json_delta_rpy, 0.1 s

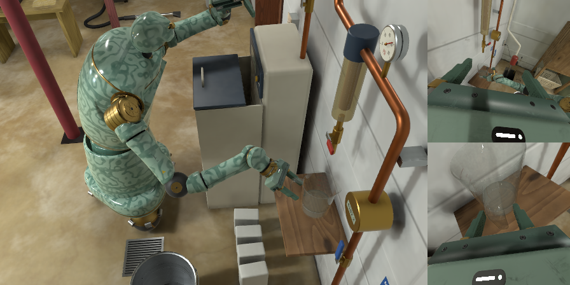R 826 -318 625, 80 -21 -57, -26 -96 -1, 60. L 579 30 1115, 47 -86 -21, -88 -48 -1, 110. Camera 699 -1137 1755, -14 67 -73, 99 13 -6

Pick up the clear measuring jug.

{}
